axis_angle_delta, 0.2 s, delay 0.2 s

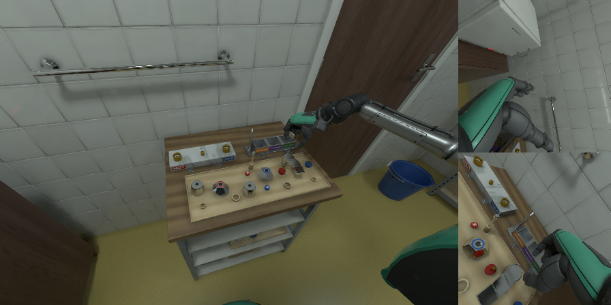R 534 -393 146, 7 -6 -100, 91 41 4, 23, tips 15 21 124, 15 73 125, 7 43 75, -10 40 66, -21 39 60. L 246 471 440, 85 -50 17, -53 -74 41, 96, tips 15 12 123, 21 -106 124, 4 -106 125, -13 -107 122, -28 -104 102. Base. Head -16 38. Camera 125 -24 550, 69 -22 -69, -27 -96 3

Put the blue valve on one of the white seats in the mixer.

right position: -2.5 -8.0 -2.1; rotation: 0.35 0.31 -0.88 11.0; gripper: 2.2; thumb: 0.0 0.0 0.0; index: 0.0 0.0 0.0; middle: 0.0 -0.1 0.0; ring: 0.0 0.0 -0.1; little: 0.0 0.0 0.0
left position: 0.0 0.0 0.0
base: 0.0 0.0 0.0
head: 0.1 0.0
